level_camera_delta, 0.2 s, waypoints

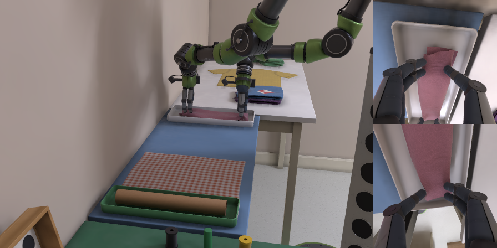R 226 542 1638, 1 100 5, 19 -6 98, 35, tips 0 -26 146, 12 25 147, -12 25 147. L 17 544 1680, 0 100 -2, 19 2 98, 34, tips 0 26 146, 12 -25 146, -12 -25 146. Base. Camera 1365, 0 34 94, 100 -1 0

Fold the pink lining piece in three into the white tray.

R501523503498500500507t500496500i500504500m500504500 L501522503498500501507t500504500i500496500m500496500 B500500500
